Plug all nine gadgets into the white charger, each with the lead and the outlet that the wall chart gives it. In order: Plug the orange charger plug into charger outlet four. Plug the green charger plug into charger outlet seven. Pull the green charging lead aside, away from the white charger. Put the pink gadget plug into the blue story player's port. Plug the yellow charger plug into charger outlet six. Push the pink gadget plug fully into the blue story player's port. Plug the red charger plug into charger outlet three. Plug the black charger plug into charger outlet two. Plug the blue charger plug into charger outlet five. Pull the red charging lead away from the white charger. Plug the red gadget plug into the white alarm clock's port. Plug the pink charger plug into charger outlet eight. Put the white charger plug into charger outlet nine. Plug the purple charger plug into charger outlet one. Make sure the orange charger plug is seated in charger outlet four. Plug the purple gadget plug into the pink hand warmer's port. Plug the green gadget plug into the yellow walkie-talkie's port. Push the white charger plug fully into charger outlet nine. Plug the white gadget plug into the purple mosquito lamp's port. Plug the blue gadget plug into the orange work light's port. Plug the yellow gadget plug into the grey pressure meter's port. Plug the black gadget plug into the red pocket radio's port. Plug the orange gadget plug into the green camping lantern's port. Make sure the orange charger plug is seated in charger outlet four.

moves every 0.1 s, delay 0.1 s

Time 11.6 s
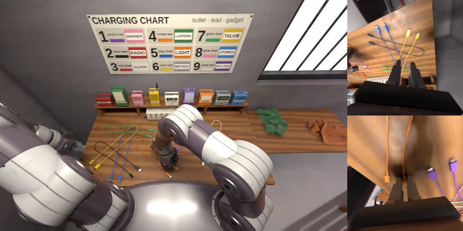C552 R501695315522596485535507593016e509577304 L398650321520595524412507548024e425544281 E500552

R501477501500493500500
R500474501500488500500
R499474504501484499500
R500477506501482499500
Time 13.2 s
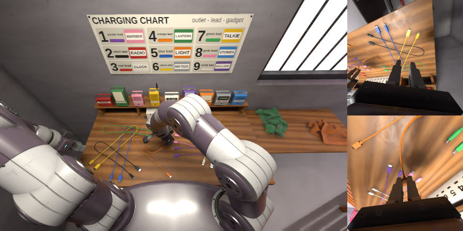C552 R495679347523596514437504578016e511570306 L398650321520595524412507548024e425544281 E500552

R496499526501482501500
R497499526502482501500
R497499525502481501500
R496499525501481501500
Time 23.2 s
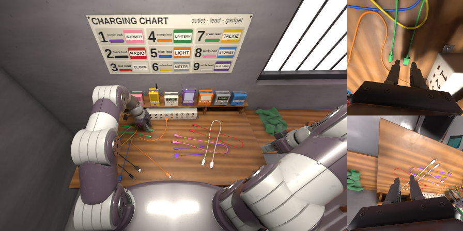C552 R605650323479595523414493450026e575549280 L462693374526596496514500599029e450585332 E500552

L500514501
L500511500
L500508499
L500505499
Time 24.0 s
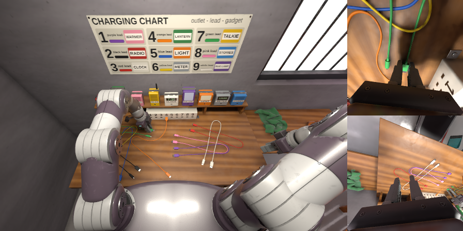C552 R605650323479595524414493450026e575549281 L462698375526597495515501599016e450589334 E500552

hold
hold
hold
hold
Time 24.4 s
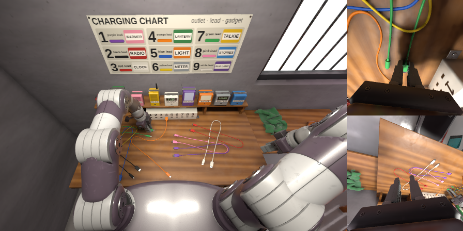C552 R605650323479595524413493450026e575549281 L462698375525597496514501599016e450589334 E500552

L500500500
L501494500
Re503495502 L501485500500497499500e501496498
L501477499500493500500
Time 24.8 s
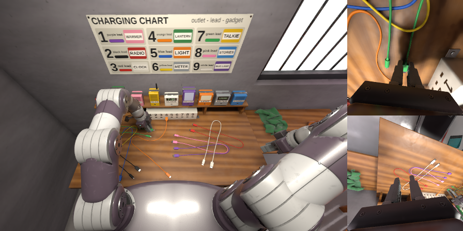C552 R605650323479595523414493450026e575549280 L463696374526596496513501599016e450587332 E500552

L501473498501489500500
L502473498500485500500
L503474499499483500500
L506477501499483500500
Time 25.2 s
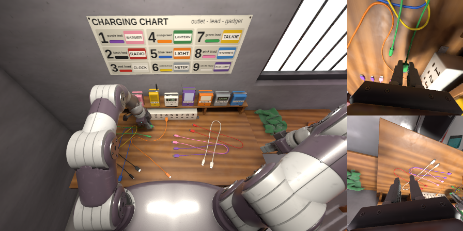C552 R605651323479595523413493450026e576549281 L464685375526597503491500600016e451577328 E500552

L512483501499482500500
L517489500500482500500
L521495500500483500500
L524498501500483500500
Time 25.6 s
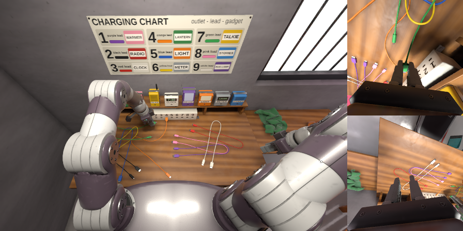C552 R605651323479595523413493450026e576549281 L471680375524597509464500593016e456572325 E500552

L525499502500483500500
L526499501500482500500
L526499501500482500500
L525498501500482500500
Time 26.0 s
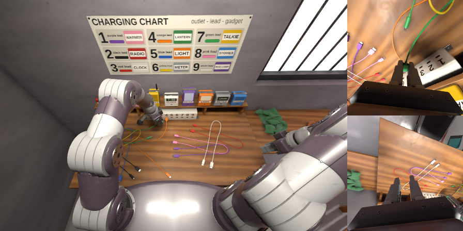C552 R605651323479595523413493450026e575549280 L483680376519597514440500580016e464571324 E500552

L525499501500483499500
L526499501500483499500
L526499501500482500500
L525499501500482500500
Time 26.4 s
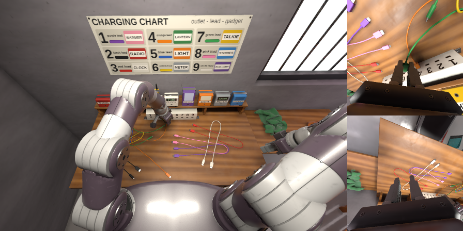C552 R605651323479595523413493450026e575549281 L494680377514597519421500561016e473571323 E500552

L525499501500482499500
L525499500500482499500
L526499501500482499500
L525500501499482499500
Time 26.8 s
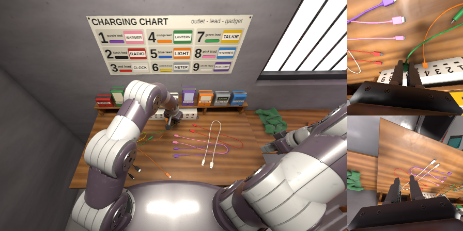C552 R605651323479595523413493450026e575549281 L506680378509597522407500536016e481573322 E500552

L521504500499482500500
L517509500500483500500
L512514501500483499500
L507518502500484499500
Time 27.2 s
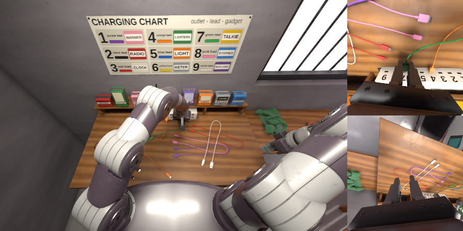C552 R604651323479595523413493450026e575549281 L514684379502597522401500510016e488580323 E500552

L503518506500489499500
L501516510500494500500
L500511510500496500500
L499505508
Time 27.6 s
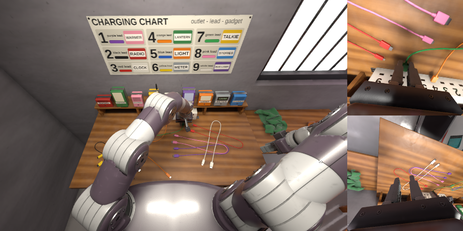C552 R604651323479595523413493450026e575549280 L515691383499598522400500498016e490588326 E500552

L499501504
hold
L499499499
hold
hold
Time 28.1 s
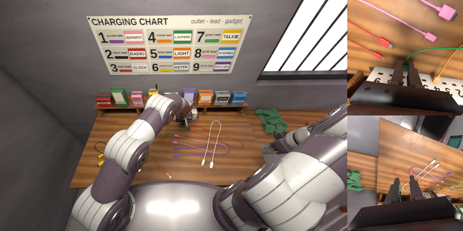C552 R604651323479595523413493450026e575549280 L515692384499598522400500497016e490590326 E500552

hold
hold
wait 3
L499499502
L498499506
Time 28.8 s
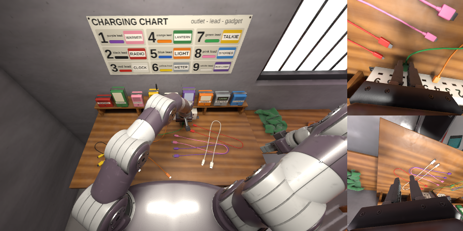C552 R604651323479595523413493450026e575549280 L515692385499598522400500498016e490590327 E500552

L498499509
L498499511
L499499510
L499499508
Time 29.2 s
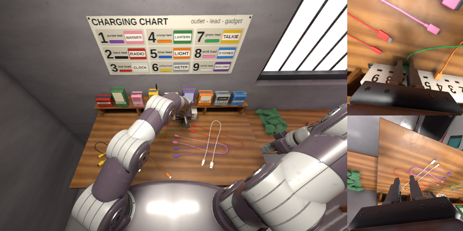C552 R604651323479595523413493450026e575549280 L514692389499598522400500497016e489593328 E500552

L499498508
L499498507
L499497508
L499496507
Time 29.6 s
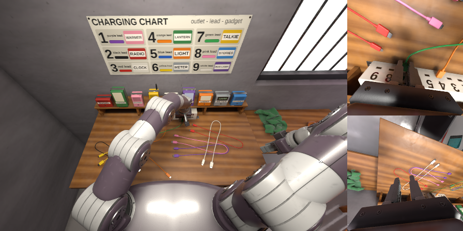C552 R604651323479595523413493450026e575549281 L514692392499598521400500498016e489596330 E500552

L500496507
hold
hold
L499496503
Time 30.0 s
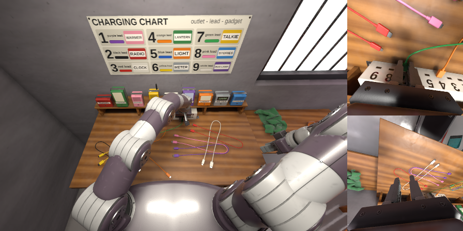C552 R604651323479595524414493450026e575549281 L514692392499598520400499498016e489596331 E500552

L499496501
L499495504501500499500
L499494506499500500500
L499495507504499500500
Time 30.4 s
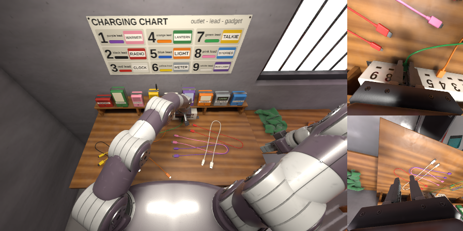C552 R604651323479595523414493450026e575549281 L514692392499598517400499498016e488597331 E500552

L499496507509499499500
L499495507505500499500
L499494506499500499500
L499494506499499499500
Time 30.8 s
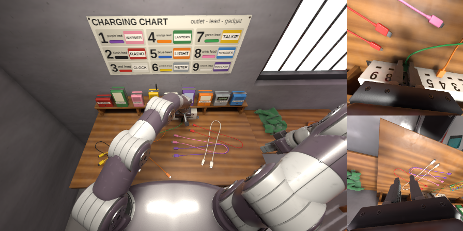C552 R604651323479595523413493450026e575549281 L514692392500598519400500498016e488596330 E500552

hold
hold
hold
L499496503504500500500
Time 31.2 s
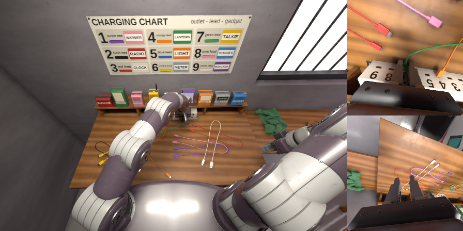C552 R604651323479595523413493450026e575549281 L514692392500598518400500498016e488597331 E500552

L499498500505500500500
hold
L499497499
hold
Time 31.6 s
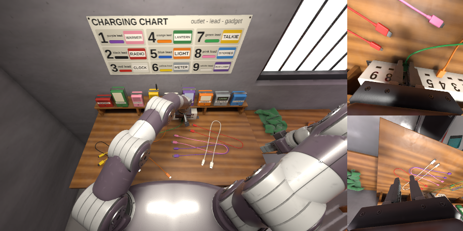C552 R604651323479595523414493450026e575549280 L514692392499598522400500498016e489595329 E500552

hold
L499497499500500499510
hold
L499497499501500500500
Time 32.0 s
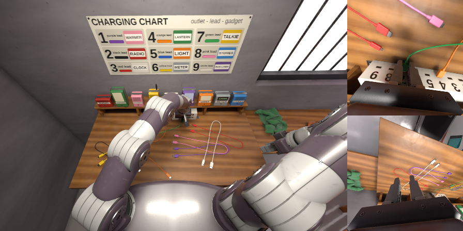C552 R604651323479595523413493450026e575549280 L514692392500598522400501498026e489594329 E500552

hold
hold
hold
hold
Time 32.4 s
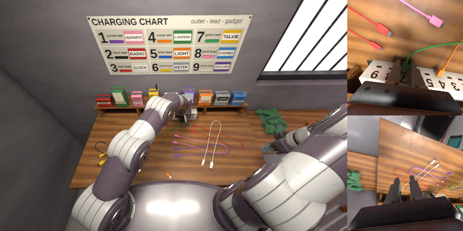C552 R604651323479595523413493450026e575549280 L514692392500597522400500498026e489594329 E500552

hold
L499499499
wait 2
L499500500501500500500
L499500500502501500500
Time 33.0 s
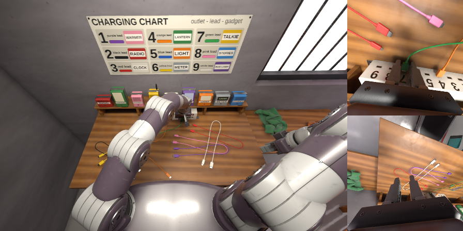C552 R604651323479595523413493450026e575549280 L514692392500597523400500498026e489595329 E500552

L499500499502502500500
L499500498502501500500
L499500498502501500500
hold
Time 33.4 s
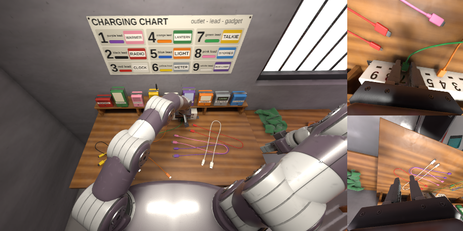C552 R604651323479595523413493450026e575549280 L514692392500597525400500500026e489594329 E500552

hold
L500499499500500500474
hold
hold
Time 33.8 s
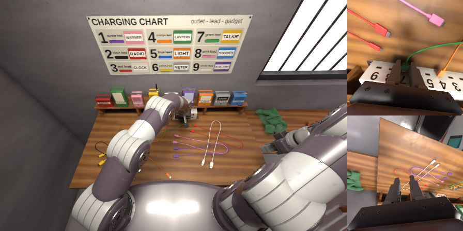C552 R604651323479595523413493450026e575549280 L514692392500597526400500500016e489594329 E500552

hold
hold
hold
L499499501500499500500
L499499502501499500500
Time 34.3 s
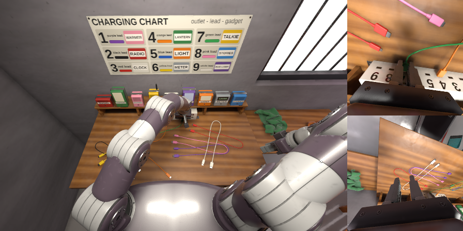C552 R604651323479595523413493450026e575549281 L514692392500597526400500500016e489594329 E500552

L499498505502499500500
R499499500 L499498507502499500500
L499498508503499499500
L500498509503499499500
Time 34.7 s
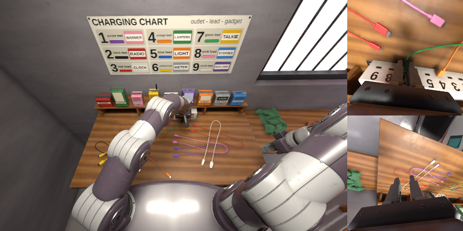C552 R604651324479595524414493450026e575549281 L514692393499596527400500498016e489595330 E500552

hold
hold
hold
hold
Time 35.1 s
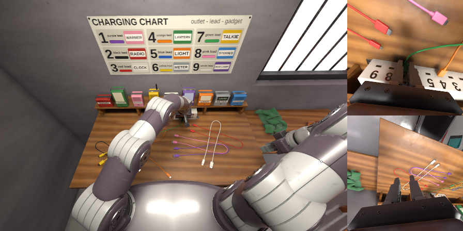C552 R604651323479595524413493450026e575549281 L514692394499596527400500498016e489595330 E500552

L499498501501500500500
L499499499500500500500
L499499498
hold
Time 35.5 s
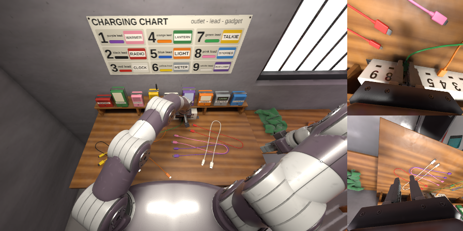C552 R604651323479595523413493450026e575549280 L514692393499596527400500498016e489595329 E500552

hold
hold
L499499498
L499499497
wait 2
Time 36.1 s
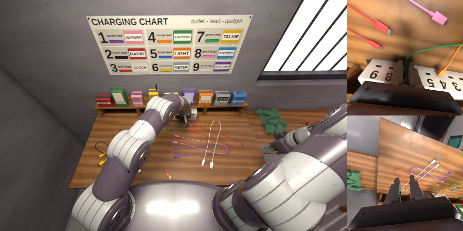C552 R604651323479595523413493450026e575549280 L514692393499596527400500497016e489594328 E500552

L499499497500500500510
hold
hold
hold
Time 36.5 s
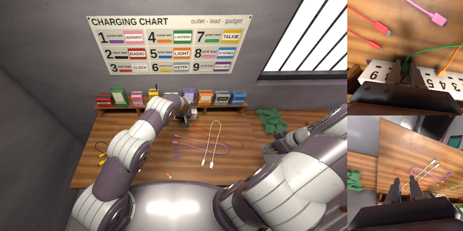C552 R604651323479595523413493450026e575549280 L514692392499596527400500498026e489594329 E500552

hold
hold
hold
hold
L499499500
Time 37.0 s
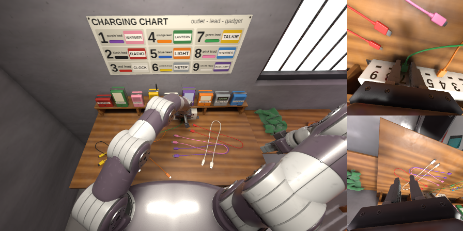C552 R604651323479595523414493450026e575549280 L514692392499596527400500497026e489594329 E500552

hold
hold
hold
L499494496
L498489492500500500496
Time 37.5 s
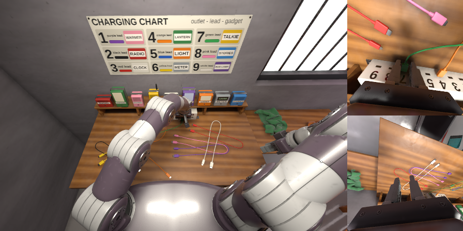C552 R604651323479595523413493450026e575549280 L514692392499596527400500497026e489593328 E500552

L493482486499502500500
L486476481498506500496
L476472477497511500500
L466472474495515500500
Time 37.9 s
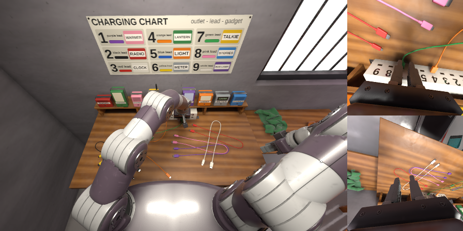C552 R604651323479595523414493450026e575549280 L510684386501597526400500504017e485580324 E500552

L460474472494517501500
L457479471494518502500
L455487470494518502500
L454495469494518503500
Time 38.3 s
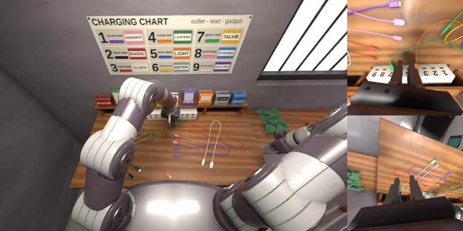C552 R605651323479595523414493450026e575549281 L493674374506598517405500530017e473565319 E500552

L453501468494518503500
L454506469494518503500
L457515471495518504500
L459524472495518505500
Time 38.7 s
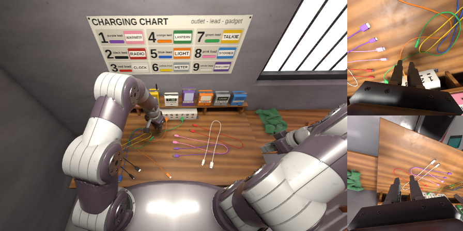C552 R605651323479595523414493450026e576549281 L474675360506600508417501555017e463562318 E500552

L462530474495517505500
L467531477496516504500
L475523483498512503500
L484514488499508502500
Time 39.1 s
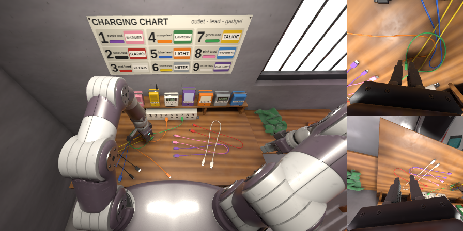C552 R605651323479595523414493450026e576549281 L459688350502600500433501574017e456568321 E500552

L492507493
L496502497500501501500
hold
hold
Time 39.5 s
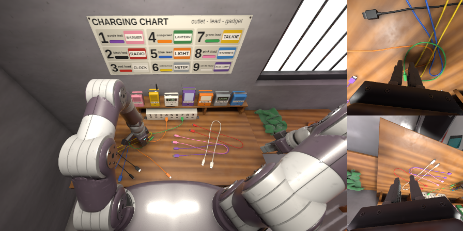C552 R605651323479595523413493450026e576549281 L456691348500600500437500578017e455569322 E500552

hold
L500505499
L500511499500500500496
L500515499500501500500
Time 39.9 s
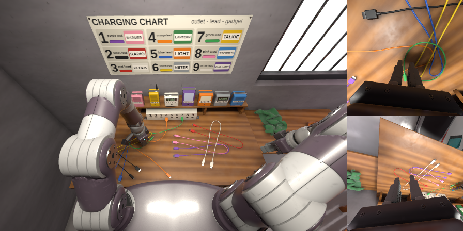C552 R605651323479595523413493450026e576549281 L456693348500600500437500578016e455571323 E500552

L500517498
L500513499
L500507499
L499503499
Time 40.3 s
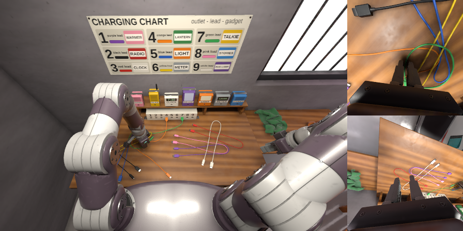C552 R605651323479595523413493450026e576549281 L456699347500600499438500578013e456576326 E500552

L499500499
hold
L499500499500500500486
hold
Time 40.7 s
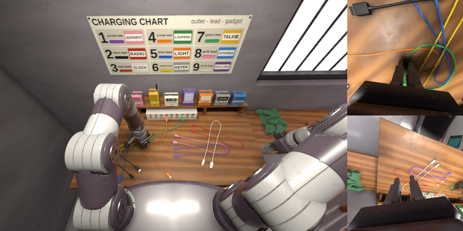C552 R605651323479595523413493450026e576549281 L456700347500600500438500578014e456577326 E500552

hold
hold
hold
hold
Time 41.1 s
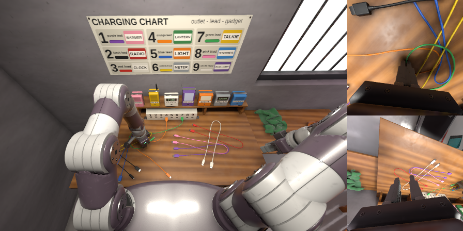C552 R605651323479595523413493450026e576549281 L456700347500600499438500578002e456577326 E500552

hold
L498493500
L496486501500498500500
L492480501500494500500
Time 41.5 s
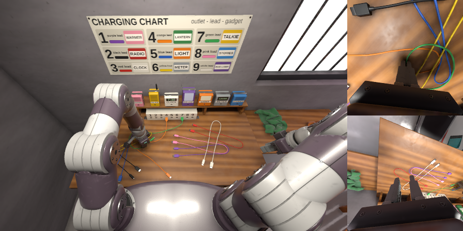C552 R605651323479595523414493450026e576549281 L456698348500600500437500578002e455574325 E500552

L488477502500490500500
L484477503500486500500
L482481504500483500500
L481488505500481500500
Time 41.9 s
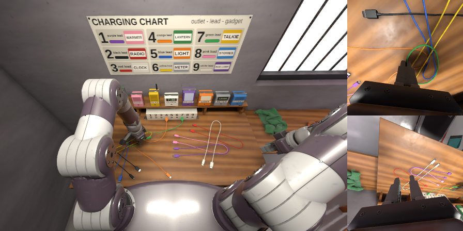C552 R605651323479595523413493450026e576549281 L450688349500600500424500565002e451567321 E500552

L481494504500481500500
L481497504500482500500
L481499504500482500500
L481500503500482500500
